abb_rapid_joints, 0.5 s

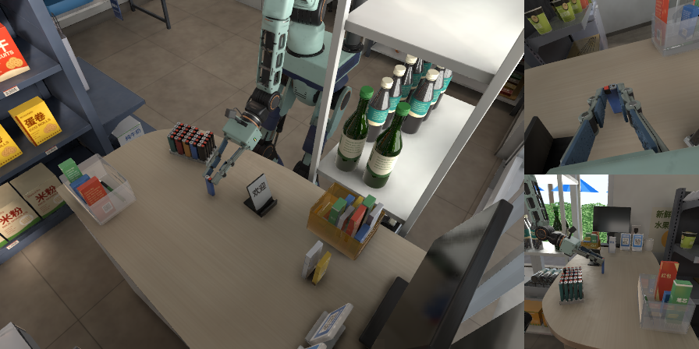R joints -19 45 -2 123 16 -53 -1, 650 123 80, 90 3 -42, 4 -100 -1, 22. Torso joints 382. Base. Camera 1054 640 866, -49 -40 -77, -64 77 0
MoveAbsJ [-19.3,45.4,-2.4,123.2,16.5,-53.4,-1.3], vmax, fine, tool0;
g_MoveTo 22.3;
Set_torso [382.1];
Set_base [0.0,0.0,0.0];

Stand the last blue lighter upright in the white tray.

MoveAbsJ [-19.2,46.9,-2.3,122.6,16.3,-54.4,-1.0], vmax, fine, tool0;
g_MoveTo 39.5;
Set_base [0.1,0.0,0.0];
